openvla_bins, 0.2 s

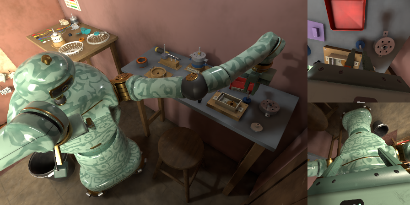R -239 99 499, -17 27 95, -87 42 -28, 110. L 414 -51 728, 10 68 73, 74 43 -51, 22. Base. Camera 610, -10 -68 -73

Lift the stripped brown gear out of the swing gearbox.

128 128 128 128 128 128 255 104 134 119 128 128 128 50 128 128 128
